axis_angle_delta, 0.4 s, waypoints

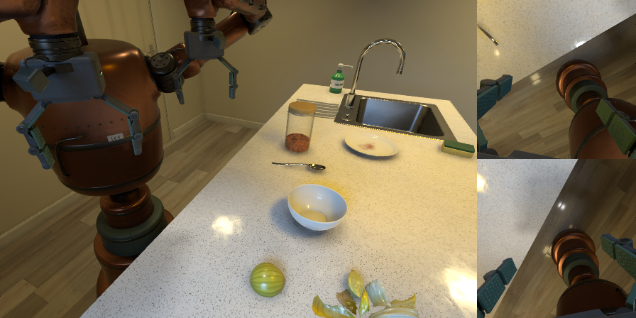R 508 66 249, 0 0 -100, 0 -100 0, 138. L 271 338 257, 0 0 -100, 0 -100 0, 138. Camera 976 184 496, -80 29 -52, 33 94 0

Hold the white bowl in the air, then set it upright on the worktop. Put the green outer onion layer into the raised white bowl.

right position: -0.1 0.0 -7.4
left position: -0.1 0.0 -7.6
